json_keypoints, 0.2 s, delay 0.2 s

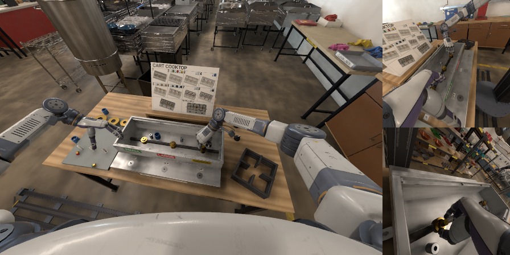R 500 -75 864, 0 0 -100, -53 85 0, 15, tips 16 26 124, 15 67 125, 6 44 67, -10 41 60, -22 40 54. L 442 390 1012, -44 -23 -87, -47 88 0, 96, tips 15 12 123, 21 -106 124, 4 -106 125, -13 -107 122, -28 -104 102. Base. Head 0 52. Camera 125 -1 1525, 62 0 -79, 0 -100 0
{"right": {"points": [499.9, -74.7, 983.9, 509.3, -89.4, 863.9, 491.1, -60.1, 863.8], "thumb": [15.6, 26.0, 124.3], "index": [15.5, 67.2, 125.5], "middle": [6.5, 43.8, 67.3], "ring": [-9.7, 41.4, 59.6], "little": [-21.6, 40.2, 54.3]}, "left": {"points": [494.2, 418.1, 1116.3, 414.4, 441.3, 1012.1, 469.1, 339.1, 1011.9], "thumb": [15.1, 12.0, 123.1], "index": [21.1, -105.7, 124.2], "middle": [4.0, -106.2, 125.3], "ring": [-12.5, -106.9, 121.6], "little": [-28.1, -104.4, 102.2]}, "base": [0.0, 0.0, 0.000], "head": [-0.001, 0.907]}

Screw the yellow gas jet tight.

{"right": {"points": [499.9, -73.8, 984.8, 517.4, -76.8, 864.9, 483.4, -71.0, 864.7], "thumb": [14.6, 26.0, 124.3], "index": [15.3, 67.0, 125.4], "middle": [6.5, 44.3, 71.4], "ring": [-9.8, 40.4, 63.3], "little": [-21.6, 40.2, 57.3]}, "left": {"points": [494.3, 418.8, 1116.0, 414.4, 441.8, 1011.8, 469.2, 339.6, 1011.7]}, "base": [0.0, 0.2, 0.000]}
